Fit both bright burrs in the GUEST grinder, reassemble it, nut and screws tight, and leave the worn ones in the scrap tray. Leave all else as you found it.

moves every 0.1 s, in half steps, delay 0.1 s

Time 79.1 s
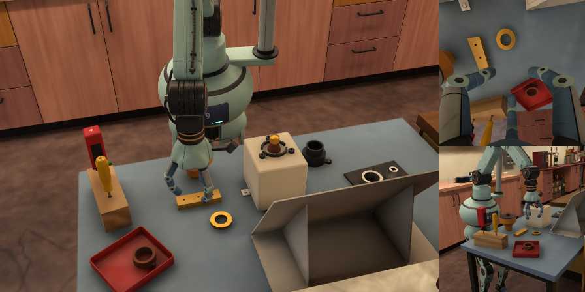C536 R486676458500600499453499411063t500460647i534520647m466520647e485561528

R551472539501536498500
R551474539501534498500
R552476537501534498500
R552474537500536500500
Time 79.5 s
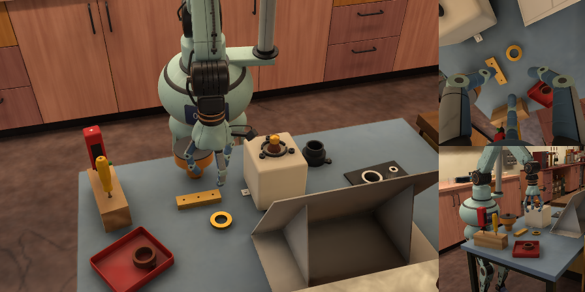C536 R497671466500600500432500427063t500460647i534520647m466520647e489555536

R552472537500536500500
R550474536501536498500
R552474537501536498500
R552474537501536498500
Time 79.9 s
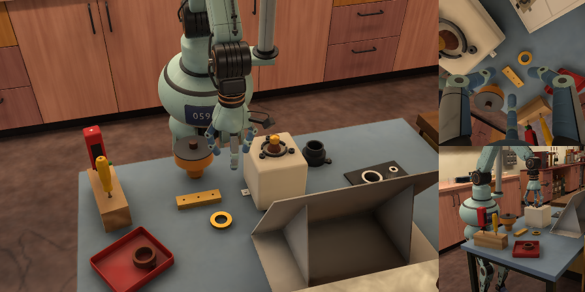C536 R508665475500600500414500448063t500460647i534520647m466520647e492550544

R552474537500536500500
R552474537500536500500
R552474537501536498500
R550476536501536498500
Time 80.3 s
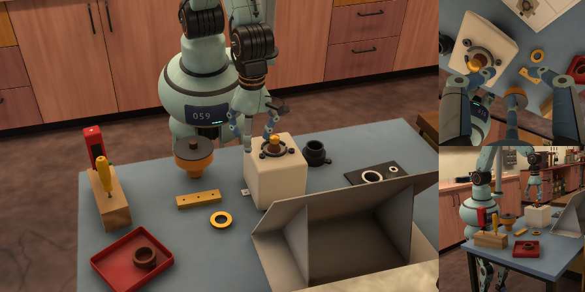C536 R519659484500600499404500474063t500460647i534520647m466520647e494546551

R552478537500536500500
R554484539500534500500
R550496536501532498500
R534514525501526498500
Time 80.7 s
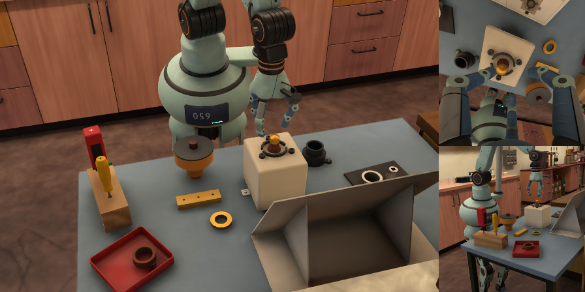C536 R531655492500600499400500499063t500460647i534520647m466520647e496543556

R518528513501518498500
R506522505501510498500
R500506500500504500500
hold
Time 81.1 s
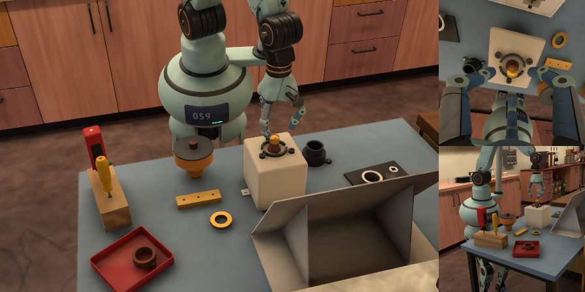C536 R533659494500600500400500508063t500460647i534520647m466520647e498544555

R500500500
hold
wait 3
R500510500t500512500i490494500m510494500
R500522500
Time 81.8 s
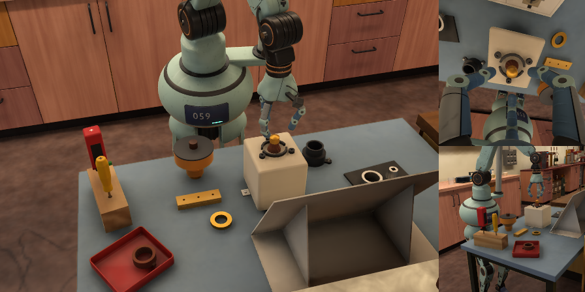C536 R533660494500600500400500508063t500461647i534520647m466520647e498544554

R501534498t500505500i496497500m504497500
R501538498t500505499i494496498m507496498
R500532500t500502500i497498500m503498500
R499522502t500507498i493496498m507496498
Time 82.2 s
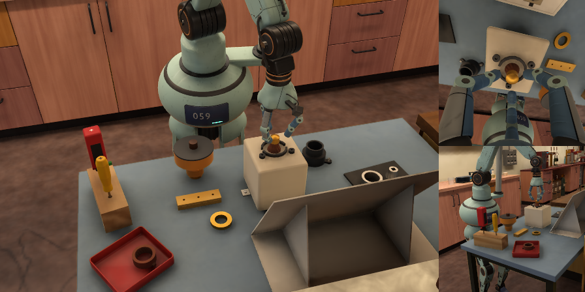C536 R533667493500600500400500508042t500471646i525514646m475515646e500547550

R500510500t500510497i488493496m512493496
Rt500502500i498499500m502499500
R500500500t500497502i503502502m497502502
Rt500494502i507504503m493504503
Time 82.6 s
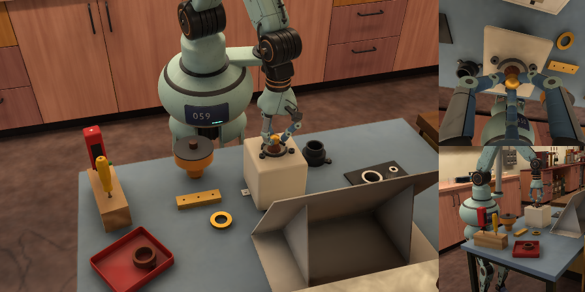C536 R533669493500600500400500508027t500478645i518510644m482510645e500547550

Rt500503501i499499502m502499501
hold
hold
Rt500505500i494497499m504497500
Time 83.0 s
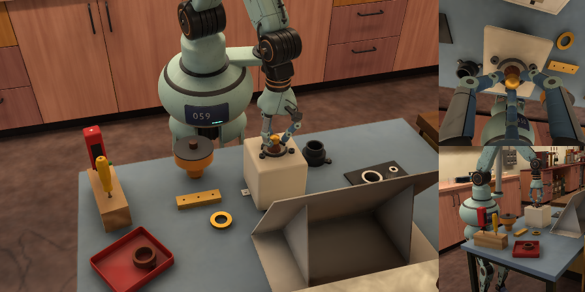C536 R533669494500600500400500508028t500478647i520511647m481511647e500547550

Rt500505500i494497499m504498500
Rt500505500m504498500
Rt500501499i498499499m501499499
Rt500509496i488493494m512493494
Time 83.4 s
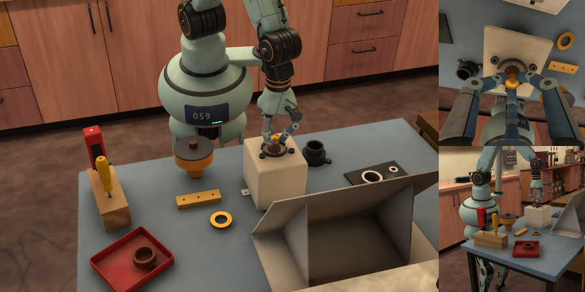C536 R533669494500600500400500508022t500482647i517509647m484510647e500547550

Rt500517491i478487486m522487486
Rt500523487i471483479m528484480
Rt500517491i478488486m521488487
Rt500515492i480489487m519489488
Ri480489488
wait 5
R500496500
hold
hold
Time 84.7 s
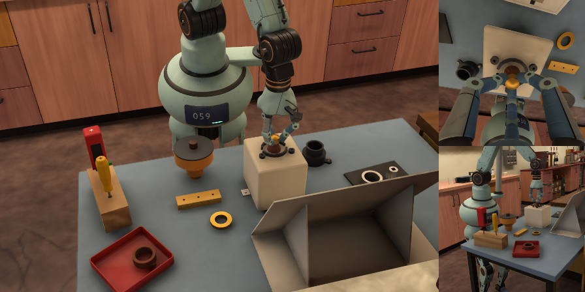C536 R533669494500600500400500508018t500483646i515508646m485509646e500547550

R500496500500498500500
R500496500500494500500
R500496500500480500500
R500496500500466500500
R500496500500460500500
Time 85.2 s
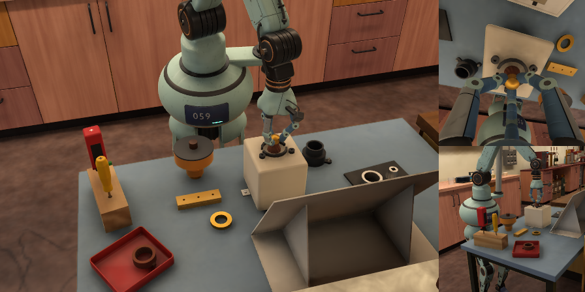C536 R533669494500600500400500497018t500483646i515509646m485508646e500547549

R500496500500458500500
R500496500500456500500
R500496500500460500500
R500498500500476500500
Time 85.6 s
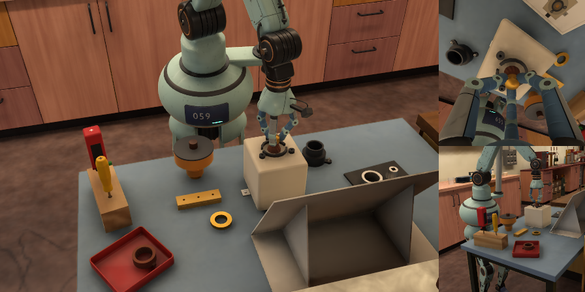C536 R533669494500600500406500466018t500483646i515509646m485508646e500547550

R500498500500492500500
hold
Ri481487488m520491488
R500496500500496500500t500514493i482488489m519491489
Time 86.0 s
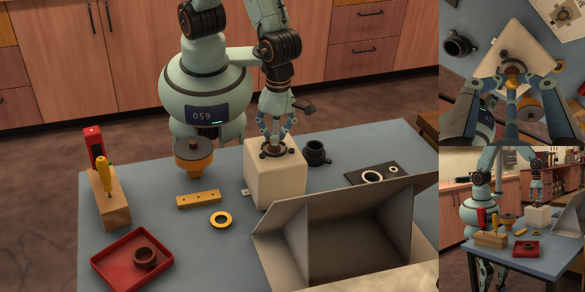C536 R533669494500600500409500459018t500483646i515509646m485508646e501547549

R500496500500468500500t500513494i484489490m518492491
R500498500500438500500t500512494i485490491m516493491
R500496500500414500500t500511495m516493492
R500496500500400500500i486491492m515494492
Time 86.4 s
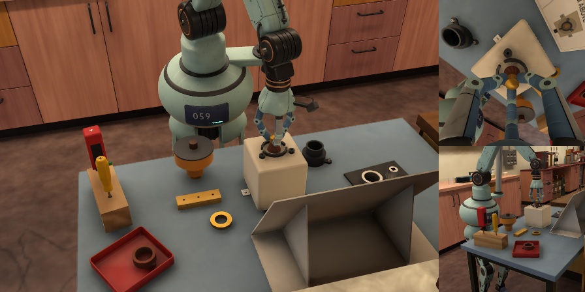C536 R533669494500600500426500433019t500483646i515509646m485508646e500547550

R501498498502394501500i486490492m516493492
R501498498502394501500t500513494i484489491m517492491
R500498500500392500500t500514493i483489489m519492489
R500498500500392500500i482488489m520491489
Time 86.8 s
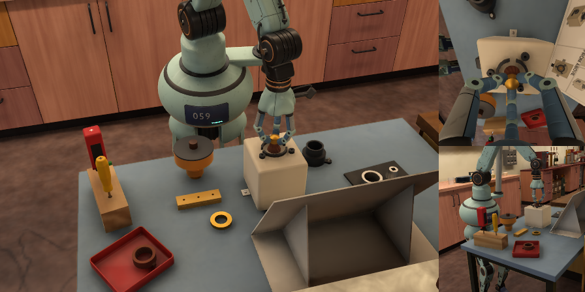C536 R533669494500600500497500400019t500483646i515509646m484508646e500547549

R501498498500392500500
R503496500500392500500i482489489
R502496501500392500500
R502498501502392501500
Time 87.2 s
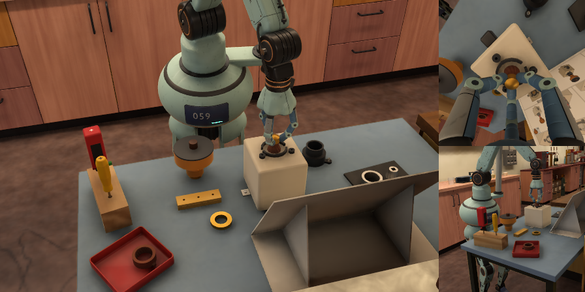C536 R533669494500600500570500429018t500483646i515508646m485508646e500547550

R503498500502392501500
R502496501500394500500
R502496501500392500500i483489490m519492490
R502498501500392500500
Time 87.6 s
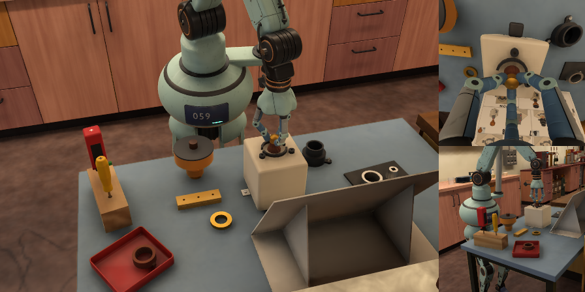C536 R533669493500600500600500502018t500483646i515508646m485508646e500547550

R502498501500392500500
R502496501500394500500
R502496501502392501500
R500498500500394500500
